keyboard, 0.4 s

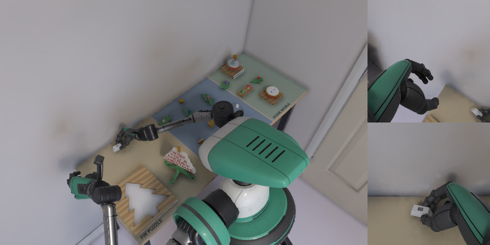R -308 1214 837, -54 79 -29, -47 0 88, 13, tips 15 31 125, 24 59 126, 7 60 126, -10 40 66, -21 39 60. L -345 952 526, -9 70 70, 99 0 13, 40, tips 15 -19 124, 24 -74 125, 7 -74 125, -10 -40 66, -21 -39 60. Base. Camera 1235, 0 78 63, 100 0 0

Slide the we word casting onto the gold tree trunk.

R> d15 r32 s7 q10 x13 thumb 1 17 -7 index -2 -8 -4 middle -1 -7 -4 ring 0 0 -4 little 1 0 -4 L> x1
